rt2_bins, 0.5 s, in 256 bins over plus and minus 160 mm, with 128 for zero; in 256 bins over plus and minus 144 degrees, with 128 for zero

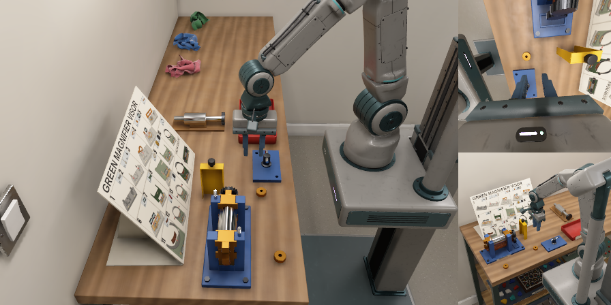R 411 109 1011, 0 0 -100, 100 1 0, 30. Base. Camera 431 913 1684, 4 -76 -65, -100 -4 -2

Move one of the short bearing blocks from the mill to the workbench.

0 163 205 142 128 128 128 186 128 128 128
